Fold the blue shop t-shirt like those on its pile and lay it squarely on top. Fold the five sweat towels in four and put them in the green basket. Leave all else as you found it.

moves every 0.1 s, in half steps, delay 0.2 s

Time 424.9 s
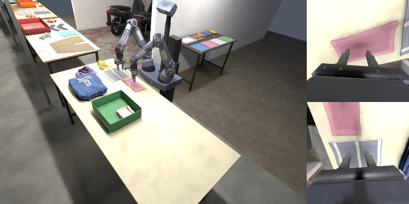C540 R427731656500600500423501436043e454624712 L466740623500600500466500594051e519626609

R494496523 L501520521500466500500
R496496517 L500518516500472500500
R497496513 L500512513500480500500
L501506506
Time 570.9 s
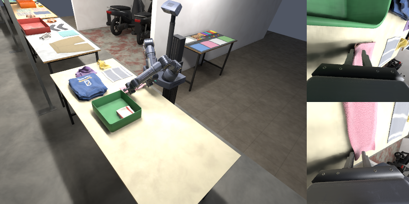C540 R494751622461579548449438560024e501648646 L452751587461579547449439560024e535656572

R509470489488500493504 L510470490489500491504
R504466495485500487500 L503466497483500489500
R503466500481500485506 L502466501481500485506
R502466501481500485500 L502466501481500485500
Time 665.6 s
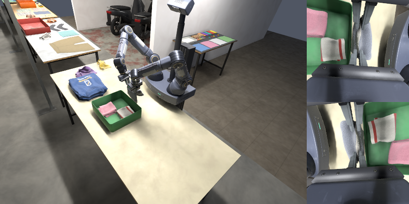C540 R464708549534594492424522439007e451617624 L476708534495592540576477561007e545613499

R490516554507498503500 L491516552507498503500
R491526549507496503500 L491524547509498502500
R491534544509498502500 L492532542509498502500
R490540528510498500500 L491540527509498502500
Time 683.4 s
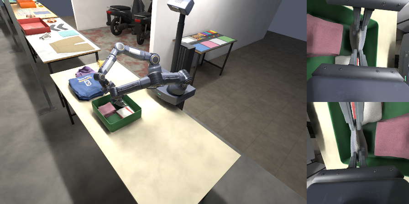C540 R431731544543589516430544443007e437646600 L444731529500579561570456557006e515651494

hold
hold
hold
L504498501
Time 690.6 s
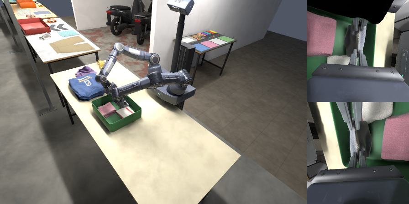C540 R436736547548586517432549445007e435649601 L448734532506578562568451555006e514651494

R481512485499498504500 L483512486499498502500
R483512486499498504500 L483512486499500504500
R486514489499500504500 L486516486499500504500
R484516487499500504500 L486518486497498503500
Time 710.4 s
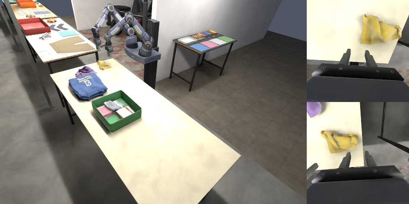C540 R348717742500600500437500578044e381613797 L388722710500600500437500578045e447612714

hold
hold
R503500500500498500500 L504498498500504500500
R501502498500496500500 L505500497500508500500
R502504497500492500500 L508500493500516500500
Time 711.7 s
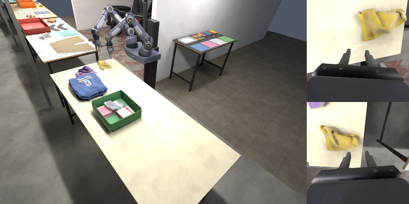C540 R348721741501600500424501565044e378616796 L392723707500600501468500595045e449611708

R501510496502484501500 L509504495500534500500
R501512496500482500500 L507504498500534500500
R501510496500482500500 L505504497500532500500
R501510496500482500500 L504504498500532500500
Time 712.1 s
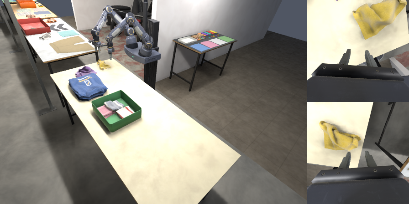C540 R347723740500600500417500556044e377617795 L393724706500600500490500599045e451612705

R501510496500482500500 L504504498500532500500
R501512496500482500500 L502506501500534500500
R501510496499484502497 L502506501500534500500
R502510497500484500497 L502506501500534500500
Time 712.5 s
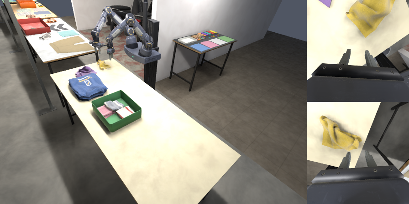C540 R347726739500600500411500545044e375620794 L393725705500600500514500599045e451613702

R503512500500482500497 L503504500500534500500
R501512498500482500500 L502506501500532500500
R501512498500484500500 L500506500500532500500
R502516497500488500500 L499506502500534500500
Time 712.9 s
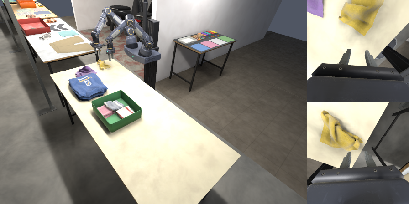C540 R347729738500600500405500531041e373621794 L393727706500600500542500591045e450614699

R504520495500490500500 L499506502500534500500
R504526495 L500508503500534500500
R501528496 L500508503500532500500
R501526498 L499506502500526500500
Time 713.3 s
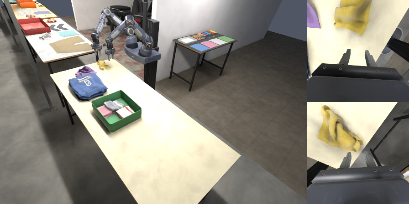C540 R347733737500600500402500522041e372624793 L393728706500600500563500578045e450616697

R503518500 L499504502499520502500
R503510500
R503502500
hold
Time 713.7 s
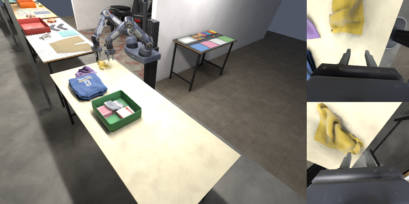C540 R347738737500600500402500521041e370627790 L392730706500600500576500565045e449618695

hold
R502502501
R502510501
R503516500
R503518500
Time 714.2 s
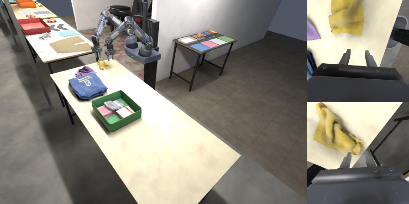C540 R347739737500600500402500521041e370627790 L392730706500600500578500563045e449618695

R503518500
R502520501
R502518501
R502518501
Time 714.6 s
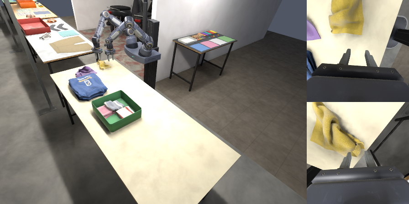C540 R347743737500600500402500521041e368629788 L392730706500600500578500563045e449618695

R503518500
R503516500
R501510498
R500504500
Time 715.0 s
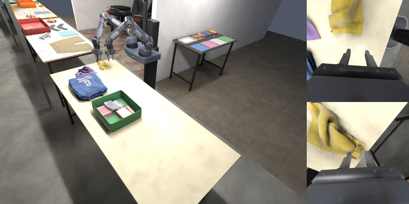C540 R347747737500600500402500521041e367632787 L392730706500600500578500563045e449618695

R502502501
hold
hold
hold
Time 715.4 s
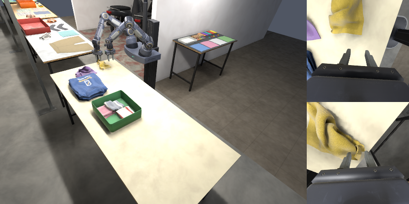C540 R347749737500600500402500521041e367633786 L392730706500600500578500563045e449618695

R503498500499500502491
hold
hold
hold
hold
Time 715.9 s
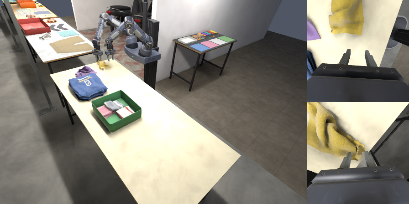C540 R347749737500600500402500521041e367633786 L392730706500600500578500563045e449618695

hold
R502498501500500500490
hold
hold
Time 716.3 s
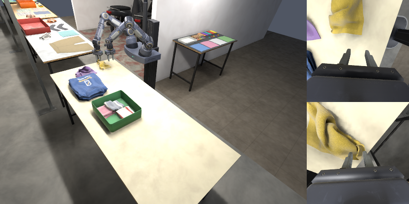C540 R347749737500600500402500521032e367633786 L392730706500600500578500563045e449618695

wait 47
R503498500500500500490
hold
hold
hold
hold
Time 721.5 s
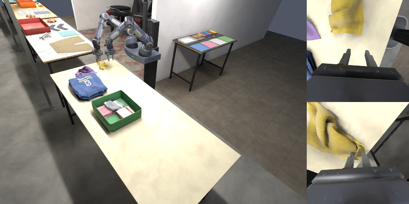C540 R347749737500600500402500521014e367633786 L392730706500600500578500563045e449618695

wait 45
R502498501502500501494
hold
R503498500500500500500
hold
hold
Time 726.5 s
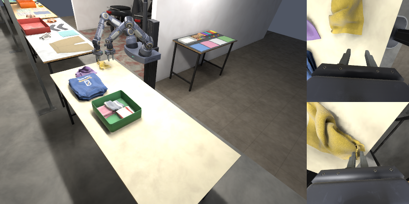C540 R347749737500600500402500521012e367633786 L392730706500600500578500563045e449618695

hold
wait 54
R502498501500504500500
R502496501500508500500 L502500501
R500492503500516500500 L500504503
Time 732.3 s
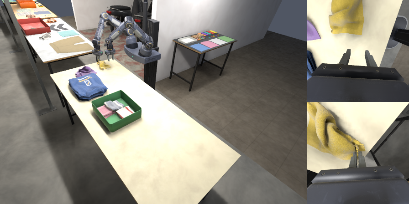C540 R347749737500600500402500521004e367633786 L392730706500600500578500563045e449618695

R499488504500522500500 L499506504
R499486504500528500500 L498506506500500503500
R501486506500532500500 L496506505499500504500
R501486508500534500500e505492504 L496506505
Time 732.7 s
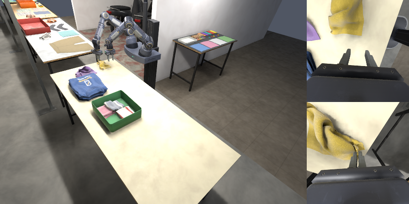C540 R346748737500600500406500534004e368631786 L392731707500600500578500563045e448618695

R501486508500536500500e505492504 L498508506499500502500
R501488508500534500500 L498508506499500502500
R501488508500534500500 L498508506498500503500
R501488508500534500500 L497506508
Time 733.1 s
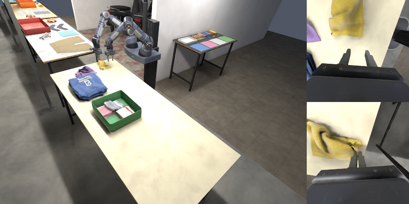C540 R346745738500600500416500554004e369629787 L391732708498600499578502563045e447619696

R500490510500534500500 L497506508
R500492510500534500500 L496508505499500502500
R501494508498532499500 L498508503
R501494508498532496500 L498506506498500503500
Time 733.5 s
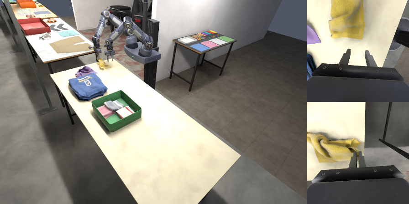C540 R346743740500600500432500573004e371626787 L390734709497600498578504563045e445620698

R503492510498534496500 L498506506
R503492512498534496500 L498508506
R503494512498534496500 L496508505499500502500
R503496512497534495500 L498508506
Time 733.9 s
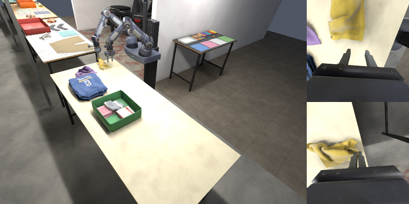C540 R346742743503600498455503589004e372625788 L389736710495600496577506563045e444620699

R503494512497532495500 L498508506
R503494515497534495500 L498508506
R504496514498534496500 L498506506
R504496514498532496500 L498506506
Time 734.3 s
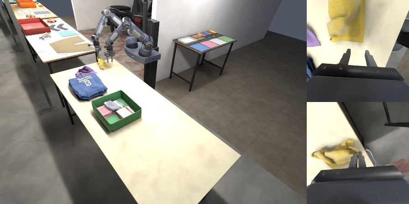C540 R346741745506600495478506597004e373623790 L387738711495600496577507563045e442621701

R504494511497532495500 L498508506
R504496511498534493500 L498508506
R506498512499534494500 L498508506
R506498512499534494500 L499508504
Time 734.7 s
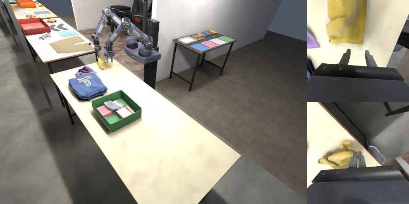C540 R346740748508599491503508600004e373622792 L387740713495600496577507563045e440623702

R507496511498532493500 L499508504
R507498511498532493500 L498506506
R508500512501532493500 L498506506
R508498512501534493500e497502510 L498508506
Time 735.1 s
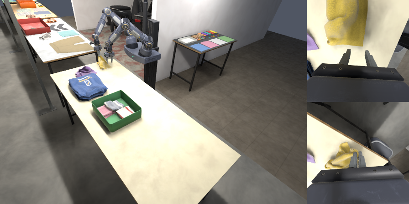C540 R347740750510599488527509596004e374621794 L386742714495600496577506563045e439624702

R508498509499532492500e497502513 L498508503
R507498511499532492500e498500509 L499508504
R508498512499532492500 L499508504
R510498510499534492500 L498508506
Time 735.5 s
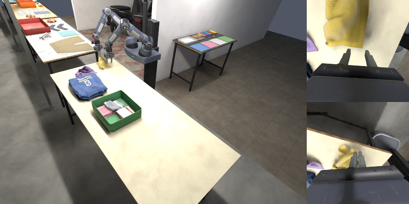C540 R348740752513598486548507588004e374621796 L385744715495600496577507563045e437626703

R510500510500532490500 L498506506
R509500507501528493500 L499506504
R509500507499524494500 L500506503
R508500506501518496500 L500504503
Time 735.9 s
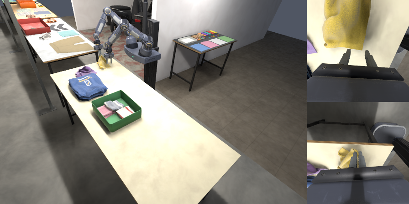C540 R349741755516597482569502572004e374620798 L384746716495600496577507563045e435627704

R505500504500512497500
hold
R503498500500502500500
hold
